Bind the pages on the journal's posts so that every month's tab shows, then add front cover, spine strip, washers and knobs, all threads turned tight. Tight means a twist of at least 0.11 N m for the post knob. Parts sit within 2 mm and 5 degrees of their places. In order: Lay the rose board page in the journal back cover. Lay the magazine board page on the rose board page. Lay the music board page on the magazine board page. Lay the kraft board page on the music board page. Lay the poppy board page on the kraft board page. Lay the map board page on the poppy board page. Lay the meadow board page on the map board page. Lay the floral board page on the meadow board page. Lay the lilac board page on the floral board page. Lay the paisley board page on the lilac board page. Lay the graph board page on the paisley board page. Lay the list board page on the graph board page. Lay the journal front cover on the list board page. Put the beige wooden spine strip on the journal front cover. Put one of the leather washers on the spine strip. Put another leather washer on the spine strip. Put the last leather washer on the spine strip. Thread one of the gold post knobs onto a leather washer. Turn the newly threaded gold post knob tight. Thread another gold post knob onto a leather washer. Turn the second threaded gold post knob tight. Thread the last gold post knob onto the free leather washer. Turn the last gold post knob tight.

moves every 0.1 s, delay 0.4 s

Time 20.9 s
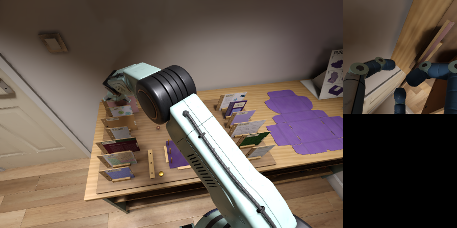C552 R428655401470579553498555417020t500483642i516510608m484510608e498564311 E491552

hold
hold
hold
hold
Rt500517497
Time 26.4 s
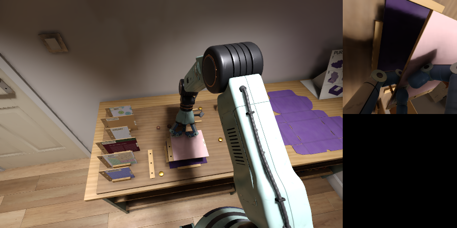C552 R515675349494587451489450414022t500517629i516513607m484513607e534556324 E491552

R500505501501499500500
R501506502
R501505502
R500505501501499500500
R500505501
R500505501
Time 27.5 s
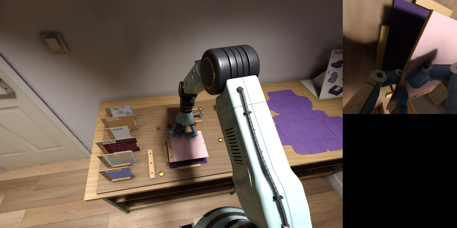C552 R516679351495588452491452413022t500517629i516513607m484513607e533558325 E491552

R499501501
R499501500
R499501499
R500501498
R501501499
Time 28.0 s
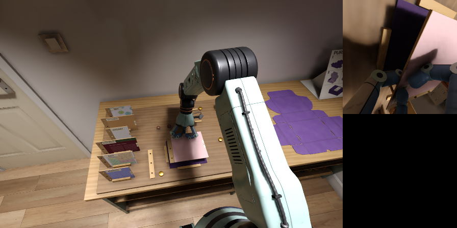C552 R516681351495588452491452413022t500517629i516513607m484513607e533560326 E491552

hold
R501501501
R500501501
R499501501
R499503500
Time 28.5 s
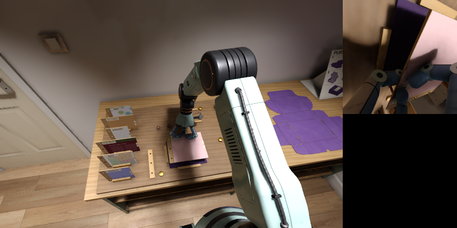C552 R516681350495588452491452413022t500517629i516513607m484513607e533560326 E491552

R500504499
R500505500
R500505500
R500505500
R500504500
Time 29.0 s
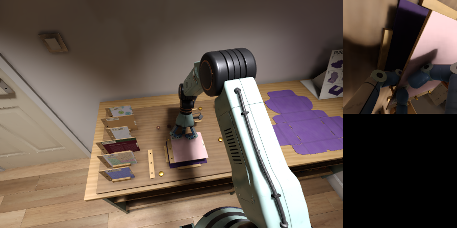C552 R516682351495588452491452413022t500517629i516513607m484513607e533561327 E491552

R500504500
R500505500
R500505500
R500505500
R500505500
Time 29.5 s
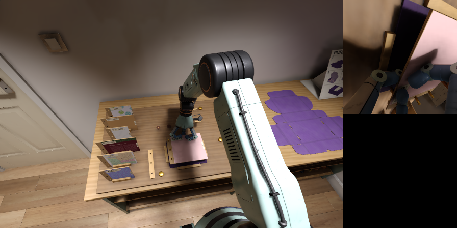C552 R516685351495588452491452413022t500517629i516513607m484513607e533563327 E491552

R500504500
hold
hold
hold
R498495511t500488514m500497501
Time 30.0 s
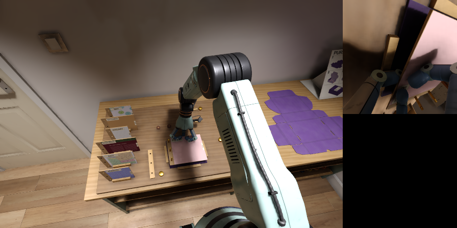C552 R516688351495588452491452413022t500517629i516513607m484513607e533565328 E491552

R496489523t500478520i500497501m500497502
R495483529502500500500t500476519i500496501m500497501
R493481526504499499500t500490507i500499500m499499500
R485481517510499497500t500494503
R475481507515500496500t500503498
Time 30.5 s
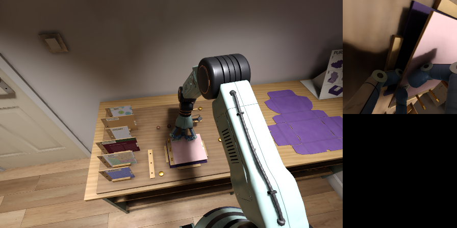C552 R515687354495588452491452413019t500513636i517511608m484511608e533566329 E491552

R467480499517500496500t500504498
R461479496518500497500
R458478494519500497500t500502499
R459478492518500498500
R457477490519499499500
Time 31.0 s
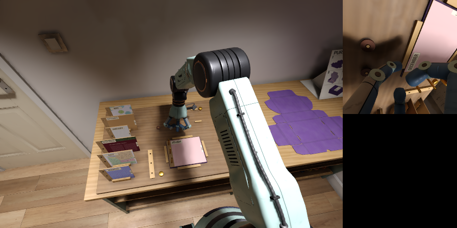C552 R507677363499595468490468406011t500497648i516509608m483509608e529560325 E491552

R458478489519499501500
R458478488518499502500
R458478486518498503500
R458478484517498504500
R458478482517497506500
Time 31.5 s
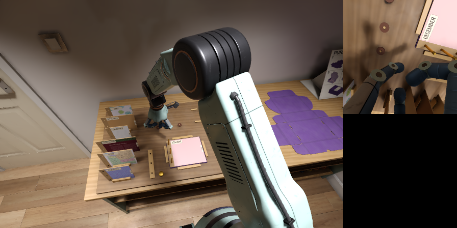C552 R484665360503600502490502401009t500500647i516509608m483509608e518543309 E491552

R459478480516496507500
R458480477515495508500
R459485475513494508500
R462490473512493508500
R467495476510492508500
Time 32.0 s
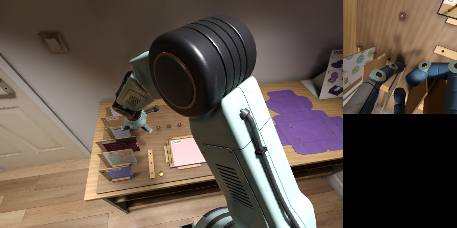C552 R462653352494594534492533406009t500500647i516509608m483509608e511533292 E491552

R474500480508492508500
R485509487505494506500
R493515494502497504500
R498512499
hold
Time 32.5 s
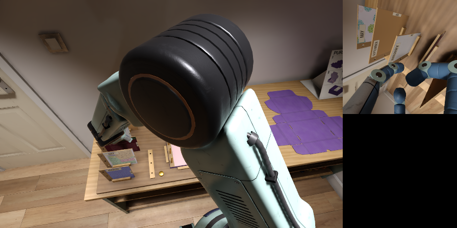C552 R441647340476582552497553415009t500500647i516509608m483509608e506529281 E491552

hold
hold
hold
Rt500502498
Rt500489502
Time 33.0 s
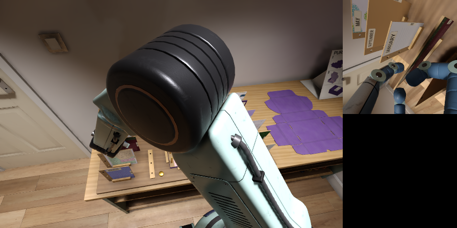C552 R438651337470579553498555417009t500500647i516509608m483509608e502531280 E491552

Rt500485503
Rt500486503
Rt500485502
Rt500485501
Rt500488500
Rt500495499
Rt500500498
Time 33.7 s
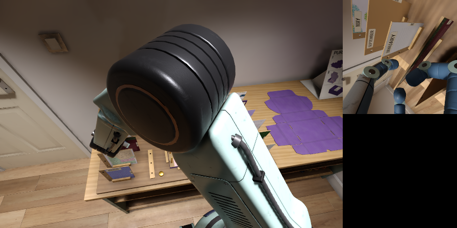C552 R438651337470579553498555417018t500487649i516509608m483509608e502531280 E491552

Rt500503498
Rt500504498
Rt500504497
R500502500t500504497
R501510502t500504497
R502518503t500504497
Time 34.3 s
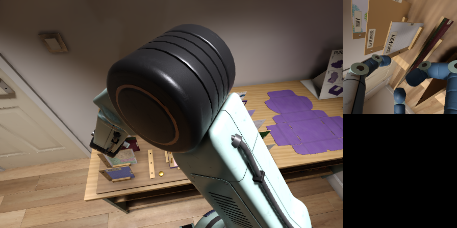C552 R438651337470579553498555417027t500474648i516509608m483509608e502531280 E491552

R501520504t500504497
R500516504t500504497
R499513504t500502498
R499509505
R499505505
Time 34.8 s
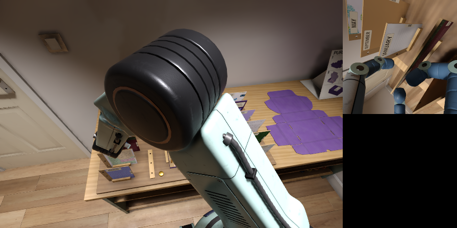C552 R439655338470579553498555417022t500481644i516509608m483509608e500533282 E491552

hold
Rt500499501
hold
Rt500510500
Rt500521493
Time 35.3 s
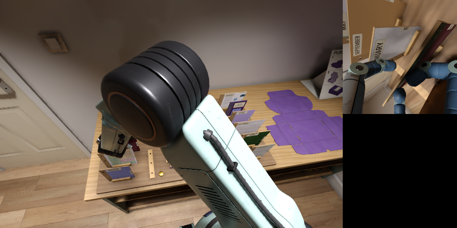C552 R438661340470579553498555417020t500484641i516509608m483509608e498538285 E491552

Rt500525486
Rt500524484
Rt500518484
Rt500520480
Rt500520480
Rt500520480
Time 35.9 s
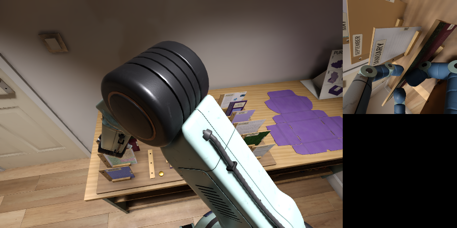C552 R438661340470579553498555417011t500503634i516509608m483509608e497538285 E491552

Rt500520479
hold
Rt500520479
hold
hold
R500497499506502500500
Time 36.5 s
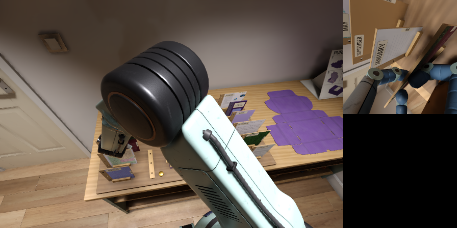C552 R438661341470578554497556417020t500512632i517513607m483514607e497538285 E491552

R500491500513503501500
R500485500517504502500
R501482500517505503500
R501482500514504502500
R503483501509504500500
R509486505500505496500
R515490509490506492500
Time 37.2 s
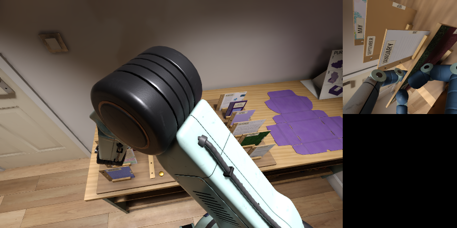C552 R439657341471568568493569428022t500515632i516513607m484513607e495538282 E491552

R523493514485506491500
R530495517484505492500
R536497519483504493500
R541498520483504494500
R543500519484504495500
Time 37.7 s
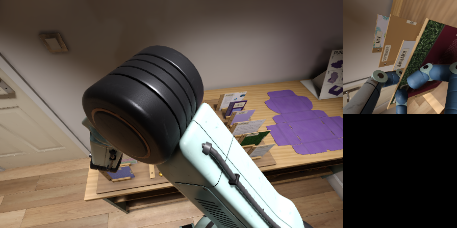C552 R443649344481563575490575434022t500518630i516512607m484512607e497535280 E491552

R545503516484504495500
R545506513484504495500
R544510510483504495500
R540512505482503496500
R536513500482502497500
